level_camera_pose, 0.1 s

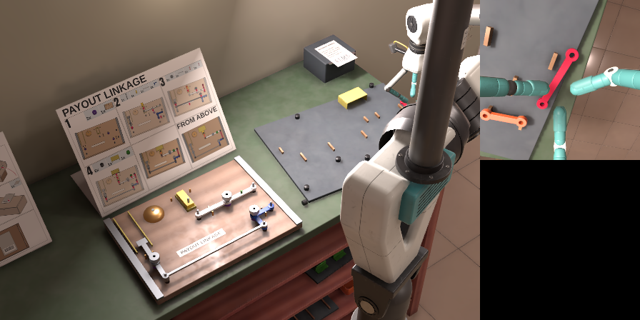R 436 1370 1613, 1 100 0, 96 0 30, 26, tips 0 -19 167, 16 10 167, -17 10 167. Base. Camera 1395, -3 70 72, 100 4 0
R609843653501600500596500530026t500500500i500500500m500500500 B500500500

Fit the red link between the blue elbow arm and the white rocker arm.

R609847653500600500596500530026m501500499
